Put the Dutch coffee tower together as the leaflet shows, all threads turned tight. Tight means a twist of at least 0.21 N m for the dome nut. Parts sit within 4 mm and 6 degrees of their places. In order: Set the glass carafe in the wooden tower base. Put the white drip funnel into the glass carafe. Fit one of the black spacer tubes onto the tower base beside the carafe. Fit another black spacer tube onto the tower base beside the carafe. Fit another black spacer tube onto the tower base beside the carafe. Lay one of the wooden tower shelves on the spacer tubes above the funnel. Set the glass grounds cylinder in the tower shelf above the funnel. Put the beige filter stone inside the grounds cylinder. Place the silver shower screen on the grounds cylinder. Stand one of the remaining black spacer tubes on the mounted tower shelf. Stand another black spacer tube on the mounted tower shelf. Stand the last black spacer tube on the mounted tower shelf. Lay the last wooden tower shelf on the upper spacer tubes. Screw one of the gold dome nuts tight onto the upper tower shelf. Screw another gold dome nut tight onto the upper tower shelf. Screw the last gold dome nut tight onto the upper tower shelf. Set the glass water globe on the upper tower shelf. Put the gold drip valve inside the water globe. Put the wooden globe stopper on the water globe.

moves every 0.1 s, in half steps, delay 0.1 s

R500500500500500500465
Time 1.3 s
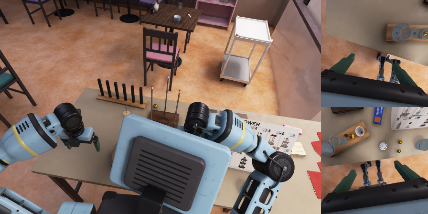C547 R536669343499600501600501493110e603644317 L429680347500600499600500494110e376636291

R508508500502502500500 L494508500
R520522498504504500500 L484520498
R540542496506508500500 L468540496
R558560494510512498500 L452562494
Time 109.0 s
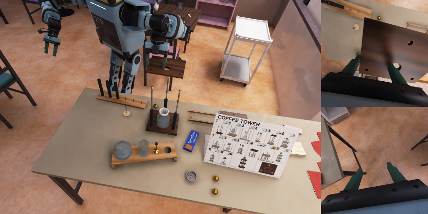C547 R306696545475582448410500543070e288641643 L502645445496598479598500481075e538627516

L516538502500496498500
L530570504502492498500
L524552504502494500500
hold
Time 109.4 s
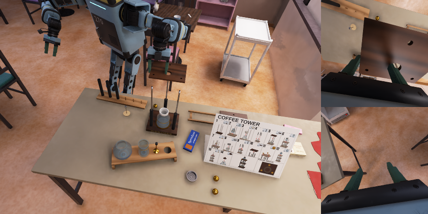C547 R306696545475582448410500543070e288641643 L506655446497598480599500484075e540628520

L500500502
hold
hold
hold
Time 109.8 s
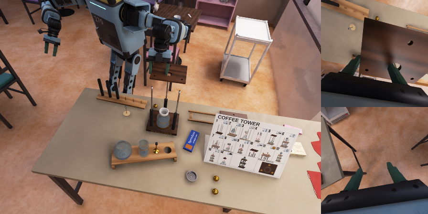C547 R306696545475582448410500543070e288641643 L506655446497598480599500484075e541628522

hold
hold
L498500492
L496502484
L494504470
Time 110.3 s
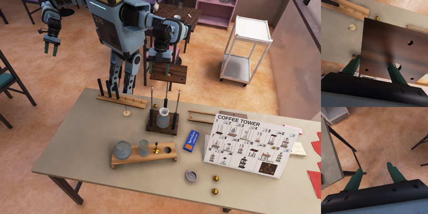C547 R306696545475582448410500543070e288641643 L506655445497598480599500484075e540628521

L492506460
L492508454
L492510458
L494510470
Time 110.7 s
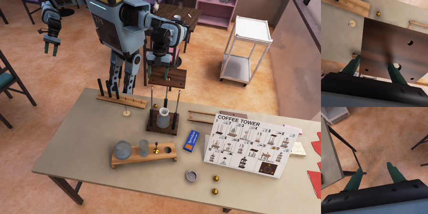C547 R306696545475582448410500543070e288641643 L505657437497598480599500484075e537626515

L498508486
L500504496
hold
L500500502
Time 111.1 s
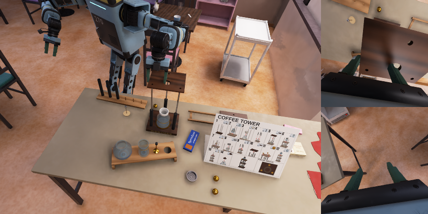C547 R306696545475582448410500543070e288641643 L504659433497598480599500484075e535626512

hold
hold
L500500500
L500502500
L500504500
